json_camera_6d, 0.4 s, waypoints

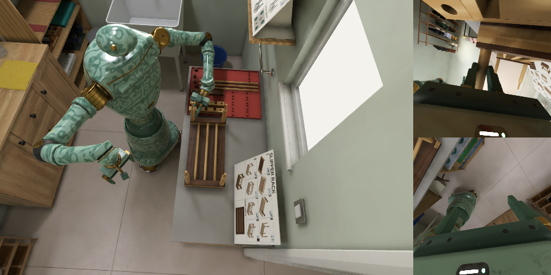R -365 143 1011, -3 42 91, -56 74 -37, 110. L -77 -138 1392, -41 91 -6, 90 40 -16, 22. Base. Camera 1297, 3 -43 -90
{"right": {"position": [-0.365, 0.143, 1.011], "rotation": [0.827, 0.520, -0.212, -0.560, 0.742, -0.369], "gripper": 0.110}, "left": {"position": [-0.077, -0.138, 1.392], "rotation": [0.116, 0.121, 0.986, 0.905, 0.397, -0.155], "gripper": 0.022}, "base": [0.000, 0.000, 0.000]}

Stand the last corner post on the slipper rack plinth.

{"right": {"position": [-0.365, 0.143, 1.011], "rotation": [0.828, 0.520, -0.213, -0.560, 0.741, -0.370], "gripper": 0.110}, "left": {"position": [-0.077, -0.136, 1.395], "rotation": [0.117, 0.121, 0.986, 0.905, 0.395, -0.156], "gripper": 0.034}, "base": [0.000, 0.000, 0.000]}
